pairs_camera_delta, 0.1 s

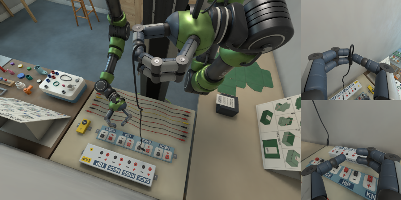R -154 131 674, 14 91 -39, -99 9 -13, 22, tips 0 -20 129, 12 19 131, -12 19 131. L -21 -56 210, -78 55 -29, -62 -69 38, 3, tips 0 10 129, 12 -10 130, -12 -11 131. Base. Camera 810, 6 -52 -85

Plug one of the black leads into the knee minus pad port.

R: position x=+0 y=+0 z=+0 grip=+1 thumb thumb_x=+0 thumb_y=+0 thumb_z=+0 index index_x=+0 index_y=-1 index_z=+0 middle middle_x=+0 middle_y=+0 middle_z=+0 | L: grip=-3 thumb thumb_x=+0 thumb_y=-7 thumb_z=-5 index index_x=+0 index_y=+6 index_z=-3 middle middle_x=+0 middle_y=+7 middle_z=-4 | base forward=+0 left=+0 turn_left=+0.0
